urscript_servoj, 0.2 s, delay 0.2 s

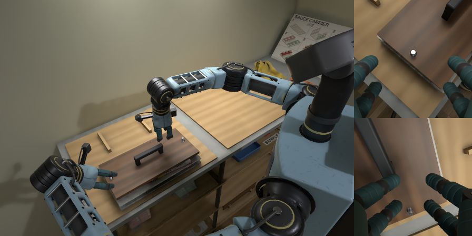R joints 93 8 -81 76 -100 102 -71, 518 -3 941, 15 -12 -98, 72 -67 19, 28, tips 19 -22 131, 19 22 131, -19 22 131, -19 -22 131. L joints 81 55 -70 73 -69 81 -147, 583 265 941, 16 -55 -82, -96 -27 0, 80, tips 19 48 131, 19 -48 131, -19 -48 131, -19 47 131. Torso joints 599. Base. Camera 112 517 1562, 42 -64 -64, -86 -51 -4
servoj([1.6279, 0.1385, -1.4197, 1.3212, -1.7411, 1.7877, -1.2427]) # right
rq_move(190) # right
set_thumb([0.019, -0.022, 0.131]) # right
set_index([0.019, 0.022, 0.131]) # right
set_middle([-0.019, 0.022, 0.131]) # right
set_ring([-0.019, -0.022, 0.131]) # right
servoj([1.4216, 0.9532, -1.2235, 1.2722, -1.2104, 1.4180, -2.5648]) # left
rq_move(72) # left
set_thumb([0.019, 0.048, 0.131]) # left
set_index([0.019, -0.048, 0.131]) # left
set_middle([-0.019, -0.048, 0.131]) # left
set_ring([-0.019, 0.047, 0.131]) # left
set_torso([0.599])
set_base([0.000, 0.000, 0.0000])

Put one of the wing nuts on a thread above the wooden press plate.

servoj([1.6287, 0.6044, -1.4592, 1.6344, -1.5849, 1.7721, -0.7984]) # right
rq_move(188) # right
set_index([0.019, 0.023, 0.131]) # right
servoj([1.4200, 0.9548, -1.2235, 1.2722, -1.2100, 1.4170, -2.5670]) # left
set_index([0.019, -0.047, 0.131]) # left
set_ring([-0.019, 0.048, 0.131]) # left
set_base([0.000, 0.000, 0.0003])
